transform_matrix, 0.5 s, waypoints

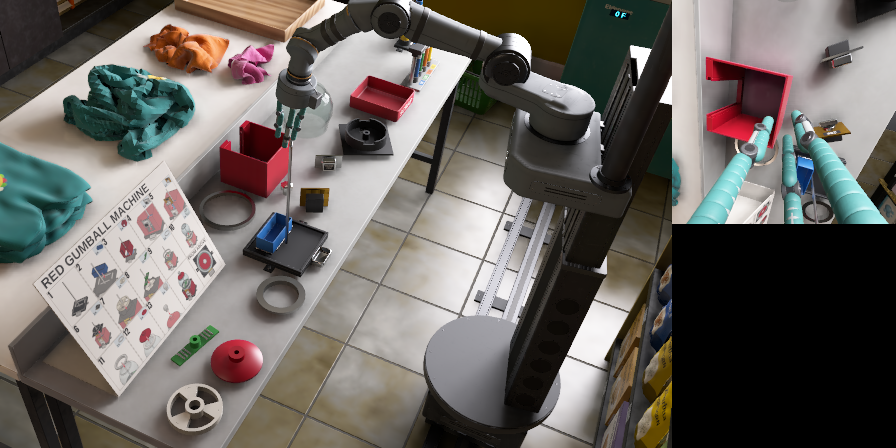R 732 -48 172, 14 -3 -99, -70 -71 -8, 34. Base. Camera 278 1509 1362, 13 -72 -68, -96 -25 8
matrix: 0.700 -0.699 0.143 0.732 -0.703 -0.711 -0.033 -0.048 0.124 -0.077 -0.989 0.172; gripper: 0.034
base: 0.000 0.000 0.000

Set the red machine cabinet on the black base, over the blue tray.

matrix: 0.762 -0.631 0.143 0.744 -0.635 -0.772 -0.024 -0.047 0.126 -0.073 -0.989 0.082
